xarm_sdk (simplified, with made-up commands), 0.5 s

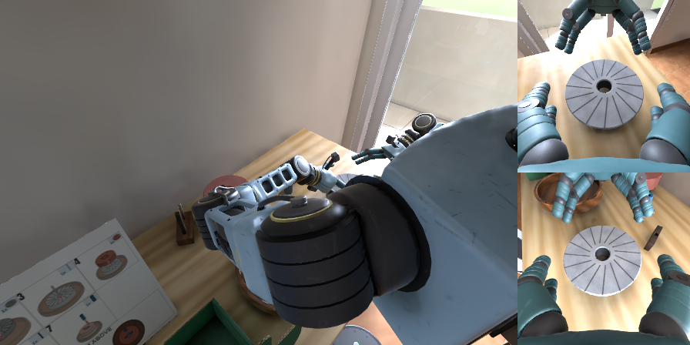R 447 -246 108, 0 78 -63, 100 0 0, 112, tips 19 -77 124, 19 77 124, -19 77 124, -19 -77 125. L 446 -136 109, 0 -83 -56, -100 0 0, 112, tips 19 77 124, 19 -77 124, -19 -77 124, -19 77 124. Base. Camera -36 327 737, 69 -25 -68, -37 -93 -3
right.set_servo_cartesian([447.0, -246.2, 107.7, 179.9, -51.0, 90.0])
right.set_gripper_position(850)
right.move_thumb(18.6, -76.6, 124.2)
right.move_index(18.6, 77.5, 124.2)
right.move_middle(-18.6, 77.5, 124.2)
right.move_ring(-18.6, -76.9, 124.6)
left.set_servo_cartesian([445.7, -136.2, 108.6, -179.9, -56.0, -90.1])
left.set_gripper_position(850)
left.move_thumb(18.6, 77.2, 124.0)
left.move_index(18.6, -77.5, 124.4)
left.move_middle(-18.6, -77.4, 124.4)
left.move_ring(-18.6, 77.5, 124.4)
base.move(0.0, 0.0, 0.0)

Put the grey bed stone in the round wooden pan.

right.set_servo_cartesian([445.5, -239.8, 70.7, 180.0, -51.1, 90.3])
right.move_thumb(18.6, -76.8, 124.1)
right.move_index(18.6, 77.3, 123.8)
right.move_middle(-18.6, 77.3, 123.8)
right.move_ring(-18.6, -77.2, 124.3)
left.set_servo_cartesian([443.5, -138.6, 71.1, -180.4, -55.9, -89.7])
left.move_thumb(18.6, 77.9, 124.6)
left.move_index(18.6, -77.8, 124.2)
left.move_middle(-18.6, -77.8, 124.2)
left.move_ring(-18.6, 77.8, 124.2)
